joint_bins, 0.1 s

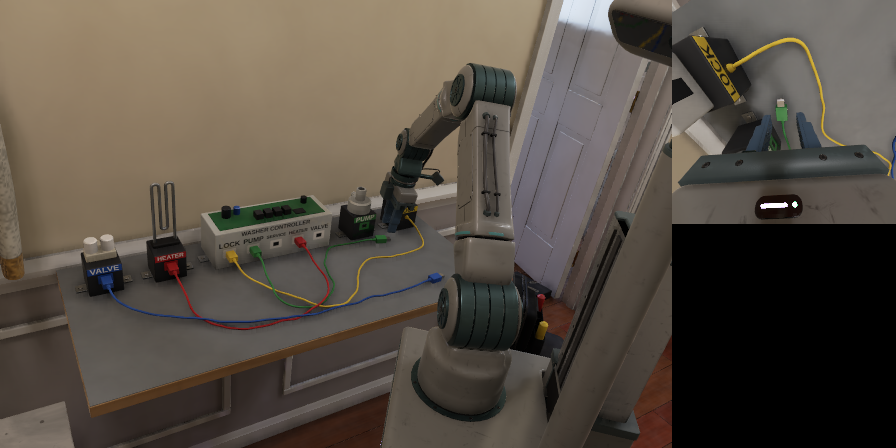R joints 79 38 10 96 1 44 81, 252 -516 60, 12 0 -99, -45 89 -5, 35. Torso joints 520. Base. Camera 186 769 779, 14 -85 -50, -97 -21 10

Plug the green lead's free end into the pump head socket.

126 132 127 127 129 125 130 81 128 128 128 128
